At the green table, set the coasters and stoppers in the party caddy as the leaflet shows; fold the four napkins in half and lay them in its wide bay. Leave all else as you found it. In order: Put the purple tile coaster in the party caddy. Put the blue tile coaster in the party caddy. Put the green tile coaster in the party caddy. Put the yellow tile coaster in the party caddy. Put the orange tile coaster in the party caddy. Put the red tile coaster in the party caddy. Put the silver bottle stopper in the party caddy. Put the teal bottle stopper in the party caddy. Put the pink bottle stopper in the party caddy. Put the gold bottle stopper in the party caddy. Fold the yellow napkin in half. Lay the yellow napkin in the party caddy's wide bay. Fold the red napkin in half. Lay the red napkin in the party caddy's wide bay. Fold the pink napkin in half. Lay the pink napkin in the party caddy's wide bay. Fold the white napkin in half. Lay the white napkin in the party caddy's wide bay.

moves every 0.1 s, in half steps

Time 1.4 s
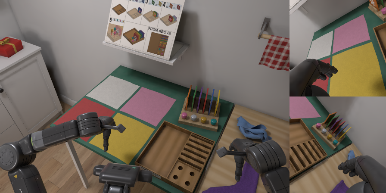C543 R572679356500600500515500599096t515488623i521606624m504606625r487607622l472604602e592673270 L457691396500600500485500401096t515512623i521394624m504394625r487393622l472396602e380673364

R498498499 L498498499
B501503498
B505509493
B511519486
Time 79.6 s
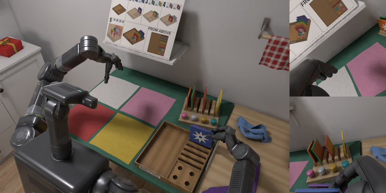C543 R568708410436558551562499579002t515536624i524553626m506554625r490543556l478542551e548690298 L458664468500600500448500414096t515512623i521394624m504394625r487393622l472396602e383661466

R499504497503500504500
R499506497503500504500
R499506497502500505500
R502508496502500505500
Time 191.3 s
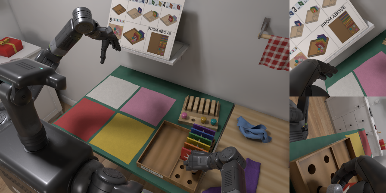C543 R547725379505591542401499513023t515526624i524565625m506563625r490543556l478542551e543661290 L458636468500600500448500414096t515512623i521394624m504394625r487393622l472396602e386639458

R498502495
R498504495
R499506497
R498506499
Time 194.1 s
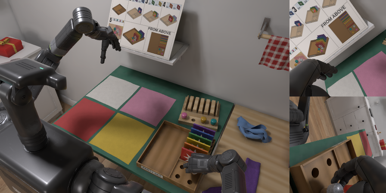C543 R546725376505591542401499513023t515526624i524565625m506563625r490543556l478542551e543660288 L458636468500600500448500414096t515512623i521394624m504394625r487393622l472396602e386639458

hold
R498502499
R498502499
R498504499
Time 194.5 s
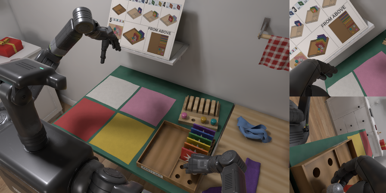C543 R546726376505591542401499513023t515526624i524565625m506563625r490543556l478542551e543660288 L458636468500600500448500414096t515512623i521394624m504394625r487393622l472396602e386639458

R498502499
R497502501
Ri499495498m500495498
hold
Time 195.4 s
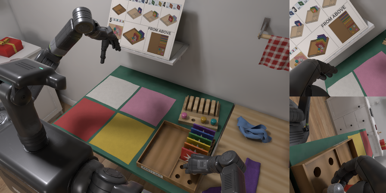C543 R546727377505591542401499513023t514526624i524565625m506563625r490543556l478542551e543660288 L458636468500600500448500414096t515512623i521394624m504394625r487393622l472396602e386639458

R499510502
R499512502t503511497i499496499
R499512502
R499512502
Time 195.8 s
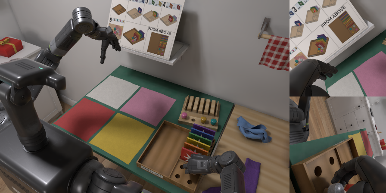C543 R546728377505590542401499513023t514527624i524565624m506564625r490543556l478542551e543661289 L458636468500600500448500414096t515512623i521394624m504394625r487393622l472396602e386639458

R499512502
R499512502
R499512502
R499510502
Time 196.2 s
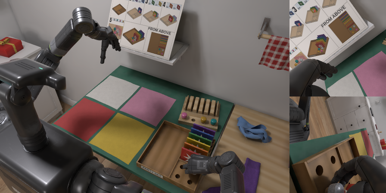C543 R546729378505591542401499513023t514527624i524565624m506564625r490543556l478542551e543662289 L458636468500600500448500414096t515512623i521394624m504394625r487393622l472396602e386639458

R500508500
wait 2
Rt503508499i499496500m500496499
Rt501503500i500499500m500498500
Rt500499500i500501500m500501500
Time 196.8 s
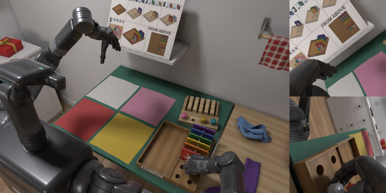C543 R546730378505591542401499513024t514526624i524566625m506564625r490543556l478542551e543662290 L458636468500600500448500414096t515512623i521394624m504394625r487393622l472396602e386639458

Rt500499500m500501500
Rt500498500i500502500m500502500
Rt500498500i500502500m500502500
Rt500495500i500506500m500507500r500499501l500499501
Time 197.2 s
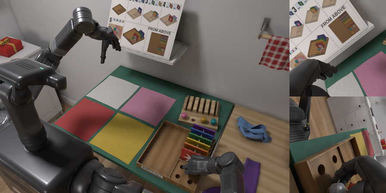C543 R547730378505591542401499513028t514524624i523568625m506567625r490542556l478542551e543663290 L458636468500600500448500414096t515512623i521394624m504394625r487393622l472396602e386639458

Rt501494500i500508500m500508499r500497503
R497498501t501493501i500509501m500506500r500498506l500498505
Rt502492500i500504500
Ri500500501m501501500
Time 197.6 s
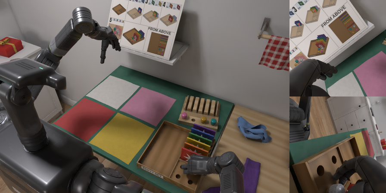C543 R546730378505591542401499513039t514521624i523576625m506574625r490540562l478539555e543663290 L458636468500600500448500414096t515512623i521394624m504394625r487393622l472396602e386639458

Rt502492501i500498500r500500502l501499503
Rr500500502l501499503
Rt502493501r500500502
Rr500500502
Rt503493501r500500502l500500501
R501498498l500501501
R503496499
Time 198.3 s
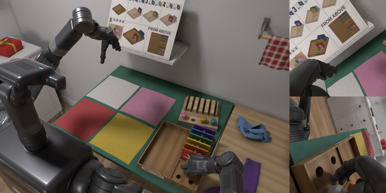C543 R546730378505591542401499513041t514518624i523574625m507575625r490540566l479539559e543663290 L458636468500600500448500414096t515512623i521394624m504394625r487393622l472396602e386639458

R504492500503500499500
R506490501t503494500
R505492498503500499500
R504496500
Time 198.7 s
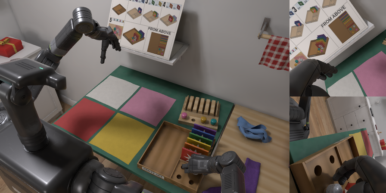C543 R547729378505590543401500513043t516516625i523574625m507575625r490540566l479539559e543662289 L458636468500600500448500414096t515512623i521394624m504394625r487393622l472396602e386639458

hold
Rt499502500
Rt498506500
hold
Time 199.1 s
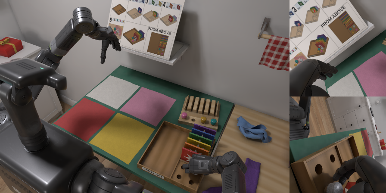C543 R548729378505590544401500513045t516515625i523574625m507575625r490540566l479539559e543662290 L458636468500600500448500414096t515512623i521394624m504394625r487393622l472396602e386639458

Rt499501500i500497500m500498500
Ri500495500m500496500
Rm500496500
Ri500495500m500496500
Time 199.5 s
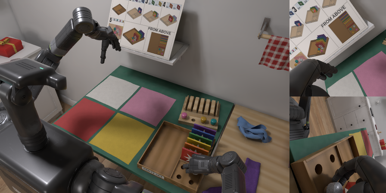C543 R548729378505590544401500513039t515516625i523570625m507571625r490540566l479539559e543662290 L458636468500600500448500414096t515512623i521394624m504394625r487393622l472396602e386639458

Ri500495500m500496500
Ri500495500m500496500
Ri501500500m500496501
Ri500501500m500496501
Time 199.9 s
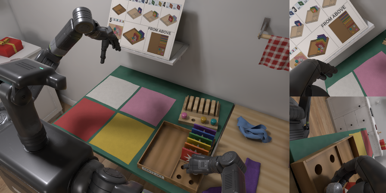C543 R548729378505590544401499513036t515516625i524567626m507567625r490540566l479539559e543662290 L458636468500600500448500414096t515512623i521394624m504394625r487393622l472396602e386639458

Rm500495500
Rm500494500
Rt500503500i500499500m500499500
Rt500507499i500496499m500497498
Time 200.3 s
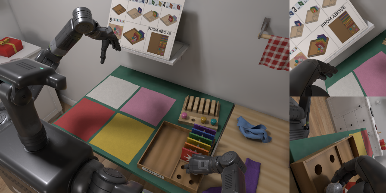C543 R548729378505590544401500513033t515517625i524568626m507563626r490540566l479539559e543662290 L458636468500600500448500414096t515512623i521394624m504394625r487393622l472396602e386639458

Rt500511498i499494498m499496497r500500497l500500498
Rt501512498i499494498m499494497l501500497
Rr500500497
Rt500508499i500494499m500495499r500500497l501501498
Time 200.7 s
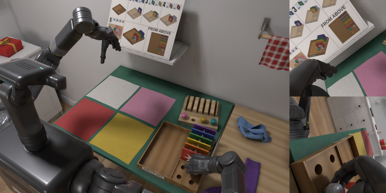C543 R548729378505590544401500513023t515525624i523565625m506561624r490540563l479539557e543662290 L458636468500600500448500414096t515512623i521394624m504394625r487393622l472396602e386639458

Rm500494499r500500497l501500498
Ri499493499r500500497l500500498
Rm500494498r500500497l500500498
Rt501508499l500500498
Rt501509498r500501498l500501498
hold
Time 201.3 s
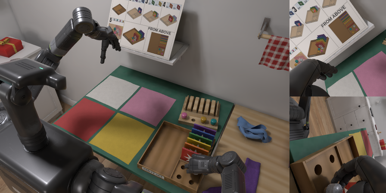C543 R548729378505590544401499513023t515525624i523564625m506560625r490541558l479541552e543662290 L458636468500600500448500414096t515512623i521394624m504394625r487393622l472396602e386639458

hold
R498500499r499501499l500501499
R498502499
R498504499
R500506500r500501499
R500506500
R500508500
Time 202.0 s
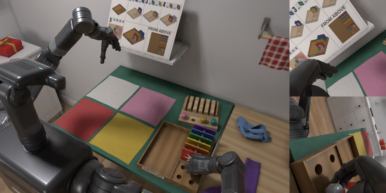C543 R548729378505590544401499513023t515525624i523564625m506560625r490542556l478542552e543663290 L458636468500600500448500414096t515512623i521394624m504394625r487393622l472396602e386639458

hold
R498510499
hold
R498508499
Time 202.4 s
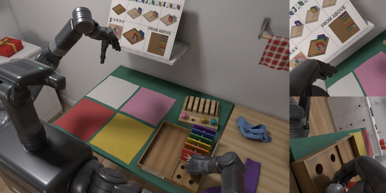C543 R548730378505590544401500513022t514525624i523564625m506560625r490542556l478542551e543663290 L458636468500600500448500414096t515512623i521394624m504394625r487393622l472396602e386639458

hold
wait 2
R499502497
R499500497
R499498497
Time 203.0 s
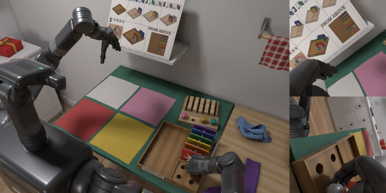C543 R548730378505590544401500513022t514525624i523564625m506560625r490542556l478542551e543663290 L458636468500600500448500414096t515512623i521394624m504394625r487393622l472396602e386639458

R498496499
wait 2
Rt502506499i500495499m500496499r500501499
Rt500502500i500498500m500499500r500501500
Rt500499500i500501500m500501500r500499500
Rt500499500i499501500m500501500r500499500
Rt500498500i499502500m500502500
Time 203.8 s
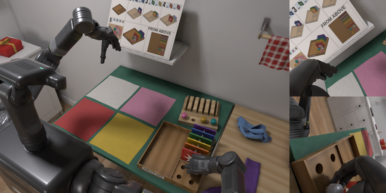C543 R548730378505590544401500513026t515523624i523566626m506562625r490542556l478542551e543663290 L458636468500600500448500414096t515512623i521394624m504394625r487393622l472396602e386639458

Rt500498500i500502500m500503500
Rt500496500i500506500m500507500r500500502l500499501
Rt500497500m500510499r500499504l500498504
Rm500508500r500499503l500499503
Rr500499506l501498503
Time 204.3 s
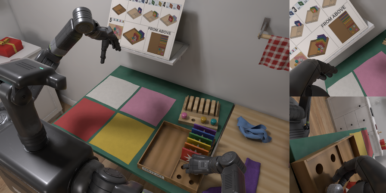C543 R548730378505590544401500513036t515521624i523572626m506571625r490541560l478540554e543663290 L458636468500600500448500414096t515512623i521394624m504394625r487393622l472396602e386639458

Rt501498501l501498503
Rt501497501r500500504
Rr500500502
Rr500500502l500500501
hold
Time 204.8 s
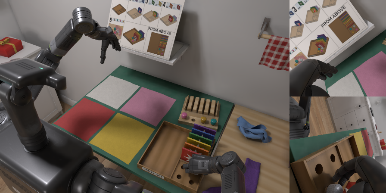C543 R548730378505590544401500513037t515520624i523572626m506572625r490540565l479538558e543663290 L458636468500600500448500414096t515512623i521394624m504394625r487393622l472396602e386639458

Rt501497501l500501501
R499494497t501496501
R499490497l500501501
R498482499t501496500
R496474498501500498500t501496500
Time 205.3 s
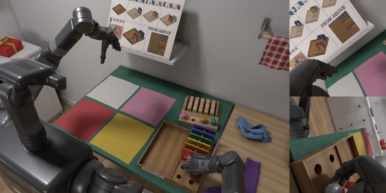C543 R548728378505590544401500513040t516517625i523572626m506572625r490540566l478539559e543662290 L458636468500600500448500414096t515512623i521394624m504394625r487393622l472396602e386639458

R495460497t500502500
R494448495t499503500i500501500m500501500
R494438495
R494434495t499500500i500503500m500503500
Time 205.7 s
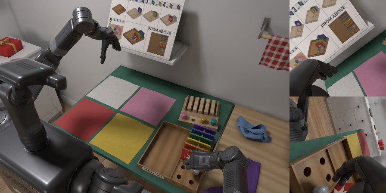C543 R547719377506590544401501513039t515519625i523573626m506573625r490540566l478539559e542658287 L458636468500600500448500414096t515512623i521394624m504394625r487393622l472396602e386639458

R494426495
R493420492m500501500
R495422497500504500500t500499500i500502500m500501500
R499432506500510500500m500501500
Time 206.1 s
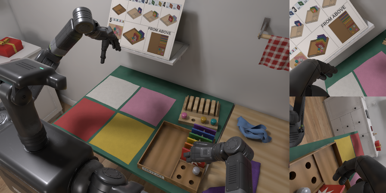C543 R546703376507590544401500514042t515518625i523576626m506575625r490540566l478539559e541654284 L458636468500600500448500414096t515512623i521394624m504394625r487393622l472396602e386639458

R507450519500516500500t500498500m500502500
R511466529500522500500m500501500
R517482543500530500500
R523492555500536500500
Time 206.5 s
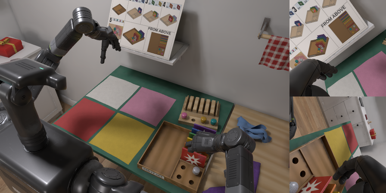C543 R549696382513590542404500529045t515517625i523577626m506577625r490540566l478539559e542655286 L458636468500600500448500414096t515512623i521394624m504394625r487393622l472396602e386639458

R524498558500538500500e511514527
R524500558501538498500e511512529
R526498558501540498500e511510529
R525500560500540500500e512516536
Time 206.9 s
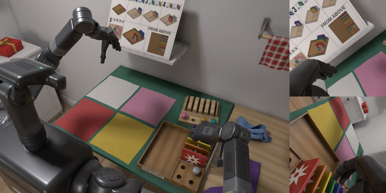C543 R555696394524590536416500554045t515517625i523577626m506577625r490540566l478539559e545659293 L458636468500600500448500414096t515512623i521394624m504394625r487393622l472396602e386639458

R527500561503540499500
R526500563501542498500
R524500558501540498500
R524500558501538498500
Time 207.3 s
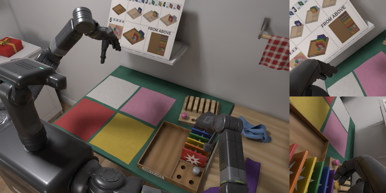C543 R562697407533590528435500576045t515517625i523577626m506577625r490540566l478539559e547662302 L458636468500600500448500414096t515512623i521394624m504394625r487393622l472396602e386639458

R526500558501538498500
R527500561500540500500
R525500560500540500500
R524500558501540498500
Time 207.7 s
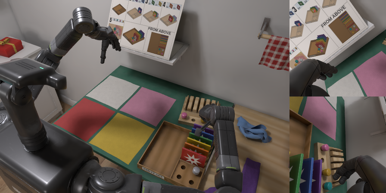C543 R568697419540590518458500591045t515517625i523577626m506577625r490540566l478539559e548665314 L458636468500600500448500414096t515512623i521394624m504394625r487393622l472396602e386639458

R526500558501540498500
R527500559501540498500
R527500559501540498500
R524500558501538498500
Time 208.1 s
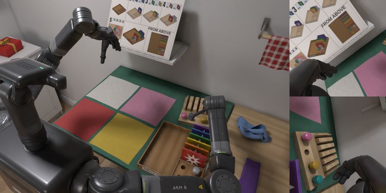C543 R574698431543590506486500599045t515517625i523577626m506577625r490540566l478539559e548667329 L458636468500600500448500414096t515512623i521394624m504394625r487393622l472396602e386639458

R525504556501536498500
R524510553500534500500
R523520546500530500500
R518532537499522497500e483504554
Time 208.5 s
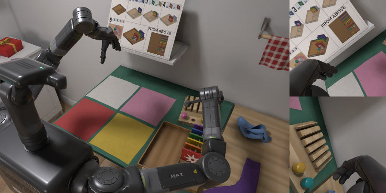C543 R580700442543590496510500599045t515517625i523577626m506577625r490540566l478539559e545668344 L458636468500600500448500414096t515512623i521394624m504394625r487393622l472396602e386639458

R512544526499514497500
R509550518
R507558512
R506558511
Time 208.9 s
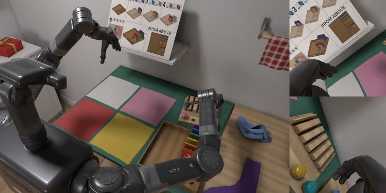C543 R582711446544590493516500599045t515517625i523577626m506577625r490540566l478539559e542671350 L458636468500600500448500414096t515512623i521394624m504394625r487393622l472396602e386639458

R503554508
R501540507
R501526503
R498514504
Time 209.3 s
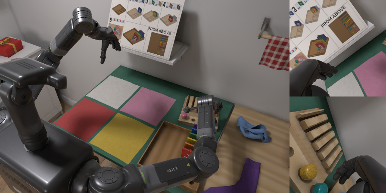C543 R583720448544590493516500599045t515517625i523577626m506577625r490540566l478539559e540675352 L458636468500600500448500414096t515512623i521394624m504394625r487393622l472396602e386639458

R500506500
hold
hold
hold
R498500499
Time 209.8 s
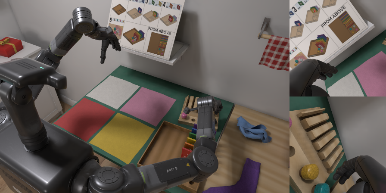C543 R583721448544590493516500599045t515517625i523577626m506577625r490540566l478539559e540675352 L458636468500600500448500414096t515512623i521394624m504394625r487393622l472396602e386639458

R498504499
R498510499
R497516501
R497520501
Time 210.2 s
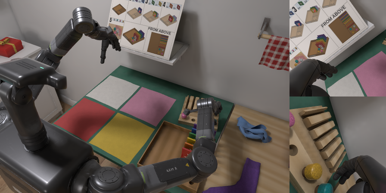C543 R584725448544590493516500599045t515517625i523577626m506577625r490540566l478539559e539676352 L458636468500600500448500414096t515512623i521394624m504394625r487393622l472396602e386639458

R497520501
R497518501502500501500
R497516501
R498512499
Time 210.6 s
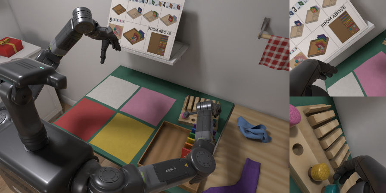C543 R583729449543590493516500599045t515517625i523577626m506577625r490540566l478539559e538678353 L458636468500600500448500414096t515512623i521394624m504394625r487393622l472396602e386639458

R498506499
hold
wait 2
Rt500507500i500494500m500495500
hold
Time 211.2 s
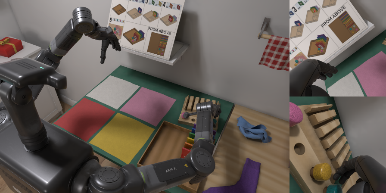C543 R584730449543590493516499599043t515518625i523575626m506576625r490540566l478539559e538679353 L458636468500600500448500414096t515512623i521394624m504394625r487393622l472396602e386639458

Rt500507500i500493500m500495500
Rt500507500i500493500m500495500
Rt500507500i500493500m500495500
Rt500504500i500493500m500495500
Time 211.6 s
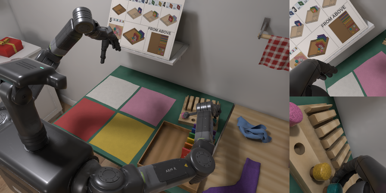C543 R584730449543590493516499599027t515526625i523567626m506569625r490540566l478539559e538679353 L458636468500600500448500414096t515512623i521394624m504394625r487393622l472396602e386639458

Rt500501499i500498499m500495500
Rm500495500
Rm500495500
Rt501505499i500497499m500499499
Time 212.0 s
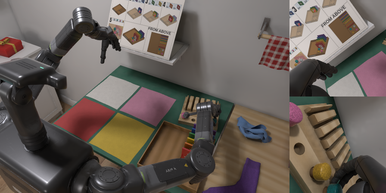C543 R584730449543590493516499599025t514524625i524566625m506564626r490540566l478539559e538679353 L458636468500600500448500414096t515512623i521394624m504394625r487393622l472396602e386639458

Rt501510498i500495499m500498498r500500499
Rt501513497i499494499m500498498r500500497l501500497
Rt501511498m500497499
Rm500496499r500500497
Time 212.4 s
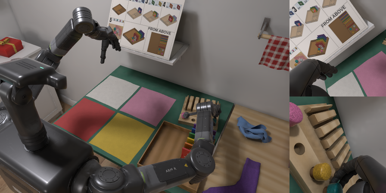C543 R584730449543590493516499599023t514527624i524566626m506564625r490540563l479539557e538679353 L458636468500600500448500414096t515512623i521394624m504394625r487393622l472396602e386639458

Rr500500497l501501498
Rl501501498
Rt501511497i499493498r500500497l500501498
Rr500500497l500500498
R496494498l500500498
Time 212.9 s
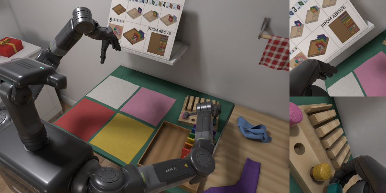C543 R584730449543590493516499599023t514527624i524565626m506564625r490540559l479540554e538679353 L458636468500600500448500414096t515512623i521394624m504394625r487393622l472396602e386639458

R496490498m500495498r500501498l500501498
R498484499t502512497
R498480499r499501498l500501499
R498476499r499501499l500501499
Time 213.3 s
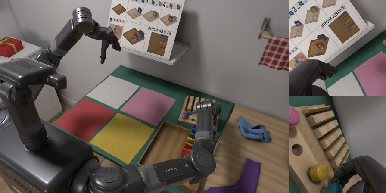C543 R583727449543590494516499599023t514527624i524565626m506564625r490541557l479541552e538678353 L458636468500600500448500414096t515512623i521394624m504394625r487393622l472396602e386639458

R496470498
R497462496i499493498r500502499
R495454496t502513497e510476498
R494444493
